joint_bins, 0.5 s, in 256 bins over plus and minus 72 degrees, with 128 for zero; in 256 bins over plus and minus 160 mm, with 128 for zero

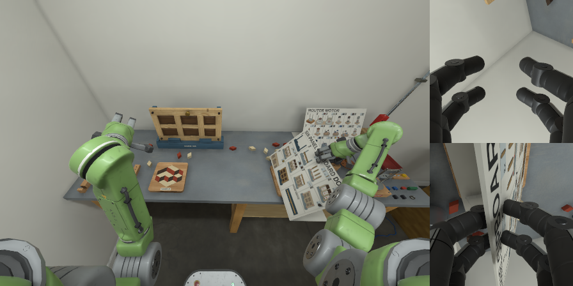R joints 43 34 41 36 73 -133 -73, 575 -519 264, 31 25 -92, 1 96 27, 0, tips 18 -6 146, 18 8 146, -18 5 145, -18 -9 146. L joints 1 -24 73 115 18 -123 13, 488 303 520, 82 41 -39, -55 39 -74, 34, tips 18 25 146, 18 -25 146, -18 -25 147, -18 25 147. Torso joints 846. Base. Head 0 45. Camera 115 -2 836, 71 0 -71, 0 -100 0

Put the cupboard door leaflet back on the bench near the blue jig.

126 122 134 132 127 126 131 0 128 133 124 128 121 121 128 121 122 128 135 121 128 128 128 128 128 128 128 69 128 128 128 128 128 128 128 128 128 128 128 128 128 128 128 128 128 128
